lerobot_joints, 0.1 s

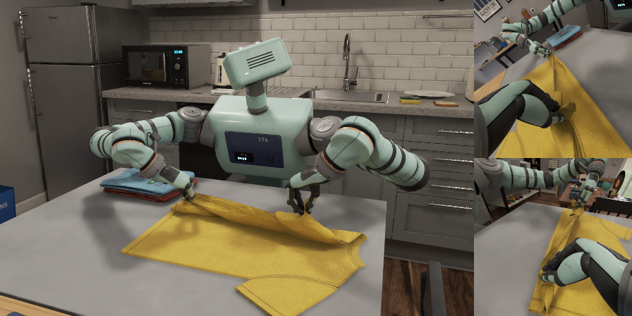R joints 97 56 -57 90 159 -99 20, 504 -67 858, -60 0 -80, 15 98 -11, 0, tips 11 29 105, 18 39 105, 3 41 106. L joints 81 68 -27 88 157 -121 7, 554 239 886, -22 0 -98, -13 99 2, 0, tips 13 -30 105, 18 -42 106, 5 -43 106. Torso joints 69. Base. Camera 1370 388 1242, -90 -34 -28, -35 94 0
{"right_j1.pos": 97.1, "right_j2.pos": 55.5, "right_j3.pos": -56.5, "right_j4.pos": 90.2, "right_j5.pos": 158.8, "right_j6.pos": -99.2, "right_j7.pos": 20.2, "right_grip.pos": 0, "right_thumb_x.pos": 11.3, "right_thumb_y.pos": 28.5, "right_thumb_z.pos": 105.4, "right_index_x.pos": 17.9, "right_index_y.pos": 39.5, "right_index_z.pos": 104.6, "right_middle_x.pos": 2.8, "right_middle_y.pos": 41.4, "right_middle_z.pos": 106.2, "left_j1.pos": 80.7, "left_j2.pos": 68.5, "left_j3.pos": -27.0, "left_j4.pos": 88.2, "left_j5.pos": 157.1, "left_j6.pos": -121.0, "left_j7.pos": 6.8, "left_grip.pos": 0, "left_thumb_x.pos": 12.9, "left_thumb_y.pos": -29.6, "left_thumb_z.pos": 105.3, "left_index_x.pos": 18.1, "left_index_y.pos": -42.3, "left_index_z.pos": 105.6, "left_middle_x.pos": 4.6, "left_middle_y.pos": -42.8, "left_middle_z.pos": 105.7, "t1.pos": 69.0, "forward.pos": 0.0, "left.pos": 0.0, "turn_left.pos": 0.0}

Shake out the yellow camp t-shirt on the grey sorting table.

{"right_j1.pos": 97.5, "right_j2.pos": 56.7, "right_j3.pos": -56.0, "right_j4.pos": 92.7, "right_j5.pos": 158.3, "right_j6.pos": -98.3, "right_j7.pos": 21.1, "right_grip.pos": 0, "right_thumb_x.pos": 18.3, "right_thumb_y.pos": 69.4, "right_thumb_z.pos": 82.3, "right_index_x.pos": 14.0, "right_index_y.pos": 15.7, "right_index_z.pos": 90.1, "right_middle_x.pos": 5.1, "right_middle_y.pos": 26.5, "right_middle_z.pos": 97.0, "left_j1.pos": 80.8, "left_j2.pos": 71.2, "left_j3.pos": -26.1, "left_j4.pos": 92.0, "left_j5.pos": 158.3, "left_j6.pos": -119.8, "left_j7.pos": 8.7, "left_grip.pos": 0, "left_thumb_x.pos": 18.5, "left_thumb_y.pos": -69.0, "left_thumb_z.pos": 82.5, "left_index_x.pos": 14.5, "left_index_y.pos": -16.9, "left_index_z.pos": 90.1, "left_middle_x.pos": 4.1, "left_middle_y.pos": -29.8, "left_middle_z.pos": 98.0, "t1.pos": 69.0, "forward.pos": 0.0, "left.pos": 0.1, "turn_left.pos": 0.0}
